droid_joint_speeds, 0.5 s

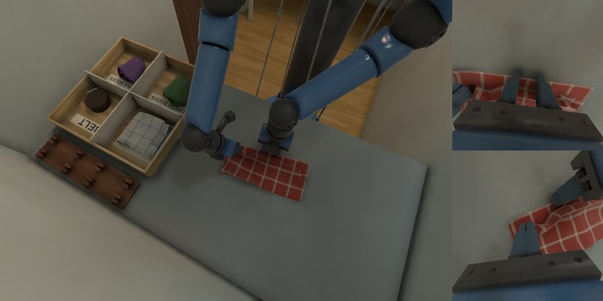R joints -11 26 29 22 -79 0, 411 -68 29, -42 29 -86, 3 95 31, 2. L joints -34 0 71 -1 -69 45, 355 34 16, 3 0 -100, -18 98 0, 33. Torso joints 838. Base. Camera 664 74 731, -30 -22 -93, -50 86 -4

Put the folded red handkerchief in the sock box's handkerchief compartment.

[0.00, 0.01, -0.02, 0.00, 0.01, 0.00, 1.00, 0.00, 0.02, -0.06, 0.00, 0.04, 0.00, 0.65, 0.000, 0.000, 0.000, 0.000]
